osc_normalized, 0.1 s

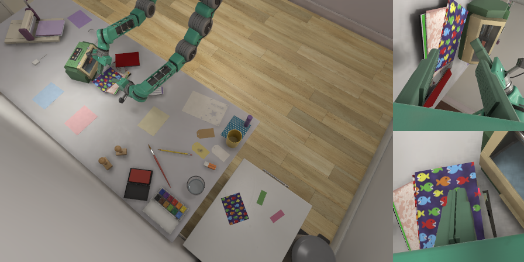R 670 -33 898, 60 11 -79, 19 -98 0, 0. L 635 113 922, 21 -89 -41, 10 -39 91, 55. Base. Camera 791 1015 2072, -25 -28 -93, -75 67 0

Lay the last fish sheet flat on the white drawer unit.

[0.000, 0.000, 0.000, 0.000, 0.000, 0.000, 1.00, 0.000, 0.000, 0.000, 0.000, 0.000, 0.000, -0.06, 0.000, 0.000, 0.000]
